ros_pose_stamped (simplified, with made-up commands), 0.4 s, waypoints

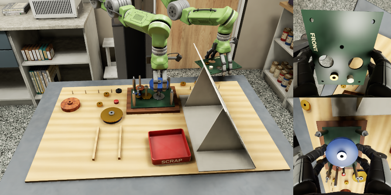R 558 47 106, 0 0 -100, 100 -9 0, 68, tips 19 -43 146, 18 41 146, -18 41 146, -18 -42 146. L 394 383 66, 0 0 -100, 97 25 0, 126, tips 18 74 145, 18 -76 144, -18 -76 144, -18 73 145. Base. Camera 1405 -113 698, -78 10 -61, 14 99 -2
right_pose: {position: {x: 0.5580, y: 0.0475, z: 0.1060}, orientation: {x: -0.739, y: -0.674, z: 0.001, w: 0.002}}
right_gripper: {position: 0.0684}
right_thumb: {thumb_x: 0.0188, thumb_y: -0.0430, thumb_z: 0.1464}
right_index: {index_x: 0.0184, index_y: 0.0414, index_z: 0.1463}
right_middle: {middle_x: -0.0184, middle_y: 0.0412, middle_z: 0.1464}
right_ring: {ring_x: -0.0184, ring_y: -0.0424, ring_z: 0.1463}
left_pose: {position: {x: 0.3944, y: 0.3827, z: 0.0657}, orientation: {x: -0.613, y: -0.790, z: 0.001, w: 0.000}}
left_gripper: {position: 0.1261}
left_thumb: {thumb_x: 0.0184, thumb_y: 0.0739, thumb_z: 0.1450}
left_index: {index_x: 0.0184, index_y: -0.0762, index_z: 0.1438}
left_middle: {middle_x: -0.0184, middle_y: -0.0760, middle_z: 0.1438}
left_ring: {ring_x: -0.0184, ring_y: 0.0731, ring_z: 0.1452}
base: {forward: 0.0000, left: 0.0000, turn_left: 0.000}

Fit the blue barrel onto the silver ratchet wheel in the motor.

right_pose: {position: {x: 0.5580, y: 0.0475, z: 0.0640}, orientation: {x: -0.738, y: -0.675, z: 0.003, w: 0.000}}
right_gripper: {position: 0.0535}
right_thumb: {thumb_x: 0.0179, thumb_y: -0.0099, thumb_z: 0.1384}
right_index: {index_x: 0.0194, index_y: -0.0126, index_z: 0.1243}
right_middle: {middle_x: -0.0174, middle_y: -0.0118, middle_z: 0.1244}
right_ring: {ring_x: -0.0174, ring_y: 0.0126, ring_z: 0.1234}
left_pose: {position: {x: 0.3944, y: 0.3818, z: 0.0680}, orientation: {x: -0.618, y: -0.786, z: 0.003, w: 0.003}}
left_gripper: {position: 0.1181}
left_thumb: {thumb_x: 0.0184, thumb_y: 0.0201, thumb_z: 0.1480}
left_index: {index_x: 0.0204, index_y: -0.0106, index_z: 0.1459}
left_middle: {middle_x: -0.0164, middle_y: -0.0070, middle_z: 0.1449}
left_ring: {ring_x: -0.0174, ring_y: 0.0171, ring_z: 0.1482}
base: {forward: -0.0003, left: 0.0003, turn_left: 0.001}
